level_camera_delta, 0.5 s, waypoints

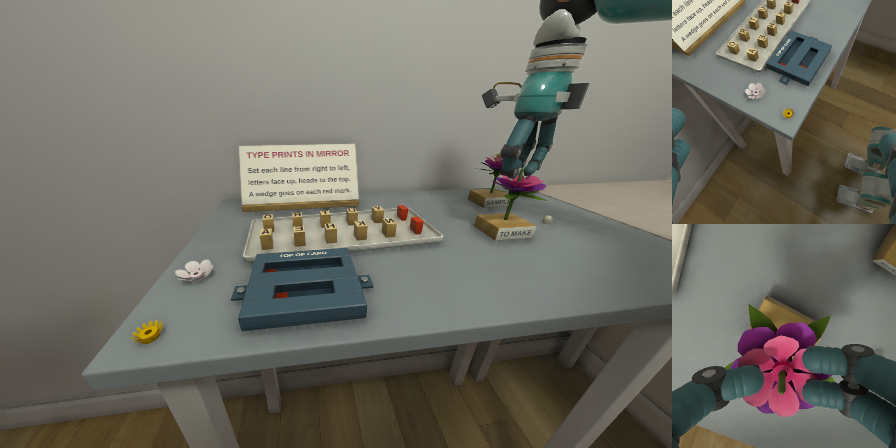R 300 105 400, 0 100 0, 78 0 62, 23, tips 0 -21 130, 12 19 131, -12 19 131. L -299 -33 84, 57 67 47, 58 7 -81, 126, tips 0 75 145, 12 -74 147, -12 -74 147. Base. Head -17 26. Camera 208, 0 44 90, 100 0 0

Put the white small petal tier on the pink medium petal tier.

R461463489500489500493t500504499i500497499m500497500 L500500500
